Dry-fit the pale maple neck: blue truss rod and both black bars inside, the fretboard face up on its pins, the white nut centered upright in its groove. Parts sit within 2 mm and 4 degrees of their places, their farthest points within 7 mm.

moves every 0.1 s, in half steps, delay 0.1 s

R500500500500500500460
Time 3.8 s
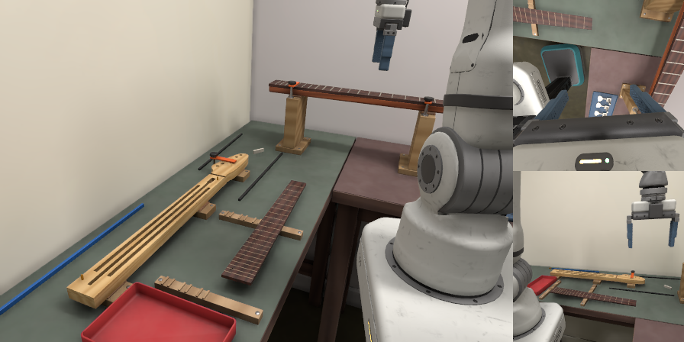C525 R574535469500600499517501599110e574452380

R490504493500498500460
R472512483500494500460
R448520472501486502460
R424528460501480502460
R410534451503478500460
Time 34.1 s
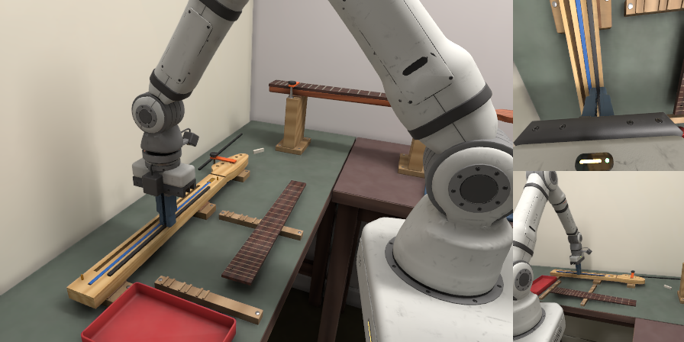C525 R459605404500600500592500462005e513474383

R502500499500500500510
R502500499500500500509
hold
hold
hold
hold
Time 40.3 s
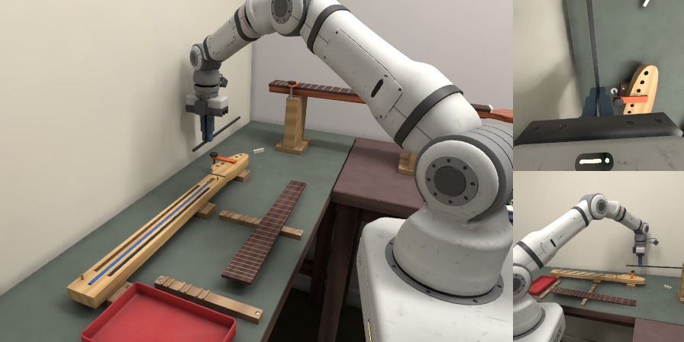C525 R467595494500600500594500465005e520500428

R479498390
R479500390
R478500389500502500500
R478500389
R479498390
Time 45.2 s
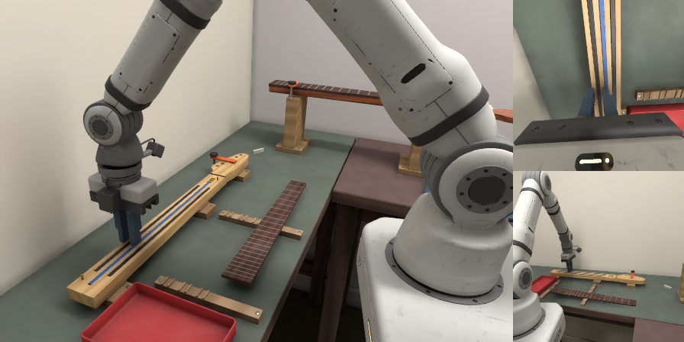C525 R445605388500600500592500462014e506478375

R512466503500500500540
R538456517500500500540
R569464531498500501540
R589478541498498501540
R596490543497498500540
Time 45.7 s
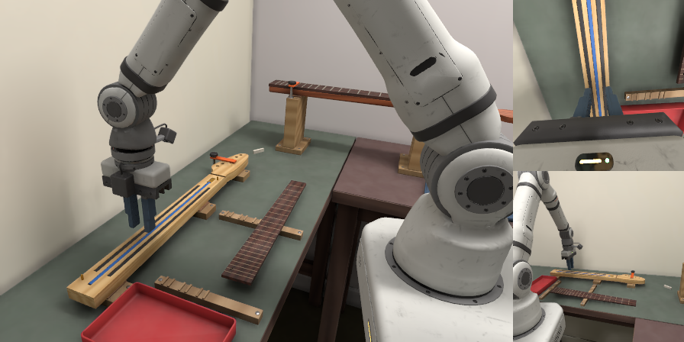C525 R458597394499600499593500462037e518469377

R597498542497498500532
R598500543
R598500543498498501500
R598500543497498500500
R598500543
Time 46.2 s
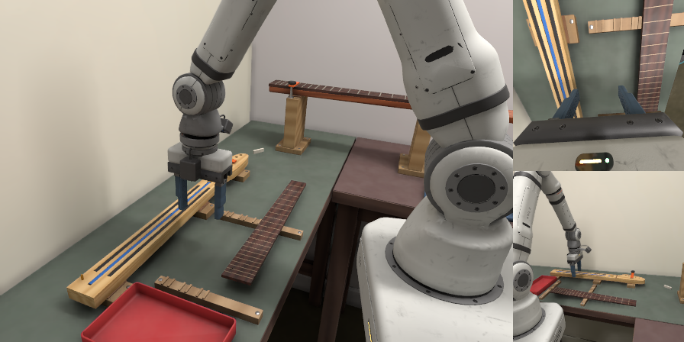C525 R481597404498600497593500464069e532462383

R597498544
R597500542497498500500
R596508543
R585526539498498501500
R569544531
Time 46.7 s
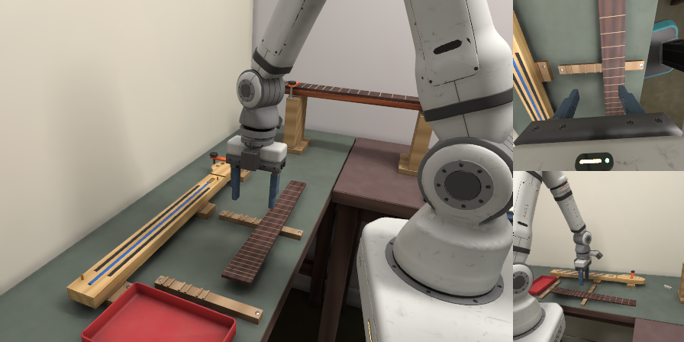C525 R507598415498600494594500465069e543459389

R541548517
R515542506
R502528499
R500514500
R498504501
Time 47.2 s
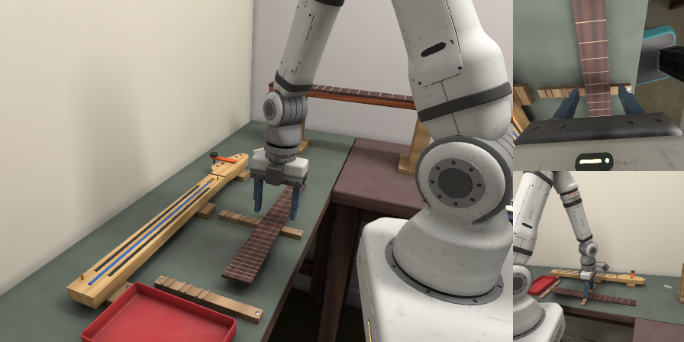C525 R514608418498600494594500465069e539464397

hold
hold
hold
hold
R504506509
R507512520
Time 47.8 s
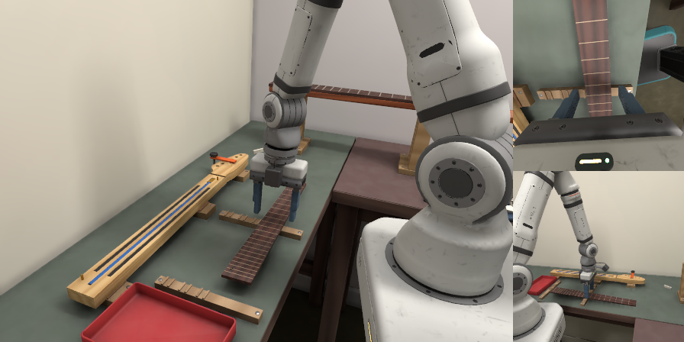C525 R514608419498600494594500465069e539464397

R506514518
R503514510
R501512504
R500510503
R500506500
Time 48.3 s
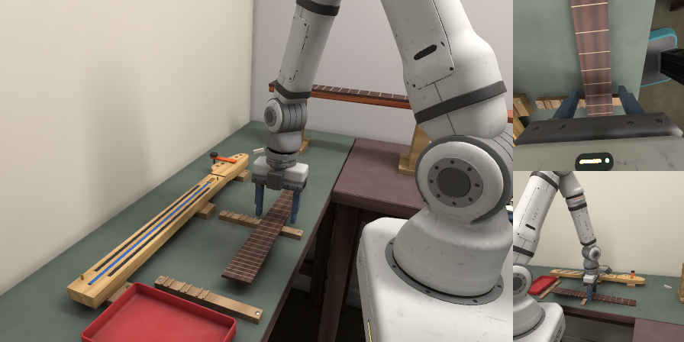C525 R515612422498600494594500465069e537467401

hold
hold
R500500500500500500460
R500500500500500500460
R500500500500500500460
R500498500500500500460
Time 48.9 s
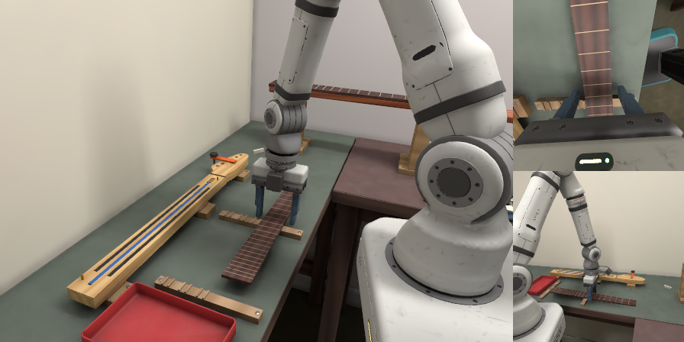C525 R515612422498600494594500465059e537467402

R500498500499500498460
R500500500500500500490
R500500500500500500490
R502498499500500500490
hold
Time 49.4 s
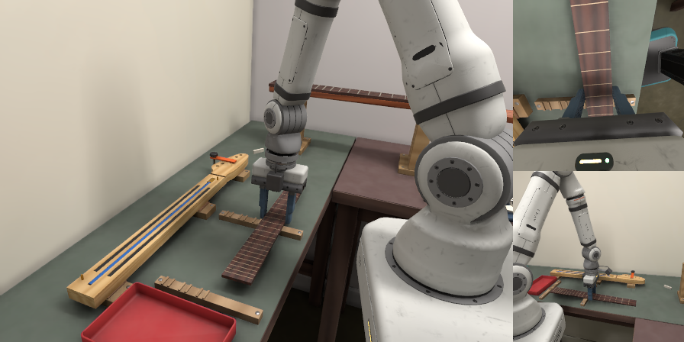C525 R515612422498600494594500465048e537467402

R500500500
hold
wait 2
R500482500
R498460501
R492434499
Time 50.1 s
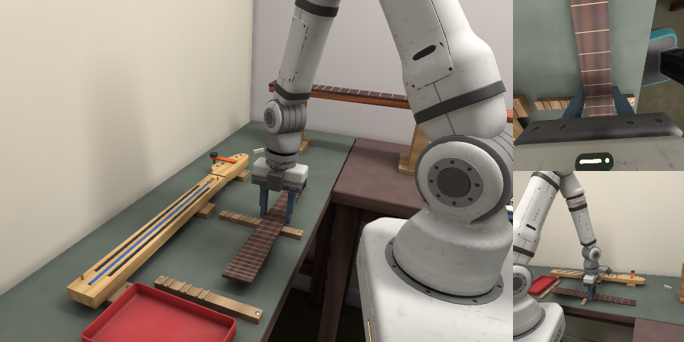C525 R515609422498600494594500465048e540464399

R481422495
R450436488
R421460482502502499500
R401482480503502498500
R397494478
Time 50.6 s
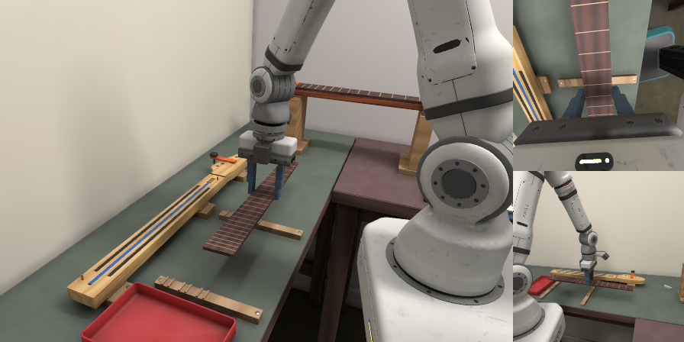C525 R502595419499600495593499464048e540460388

R400498478503502500500
R400500478
R399500476503502500500
R400500478
R403504478503502500500
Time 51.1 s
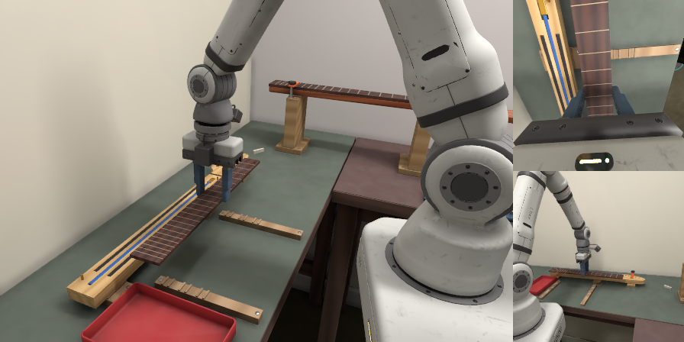C525 R476595413500600498593499463048e526466386

R410510481503502500500
R433518485
R460522490
R485518497
R496510498500500500500
